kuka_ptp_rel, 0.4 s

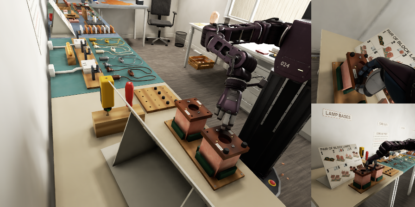R joints 84 25 -89 93 60 -61 45, 562 23 141, 0 0 -100, 86 50 0, 24, tips 12 21 104, 21 56 106, 5 60 105, -8 35 51, -18 34 46. Torso joints 626. Base. Camera 1048 235 519, -53 -63 -57, -81 58 10

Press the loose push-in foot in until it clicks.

PTP_REL {A1 0.67, A2 -0.10, A3 0.40, A4 0.03, A5 0.75, A6 -0.64, A7 -0.23}
GRIP(27.9)
SET_index({index_x -0.8, index_y -0.9, index_z 0.3})
SET_middle({middle_x 0.0, middle_y -1.1, middle_z 1.0})
SET_ring({ring_x 0.0, ring_y -0.1, ring_z 2.5})
SET_little({little_x -0.1, little_y -0.5, little_z 2.0})
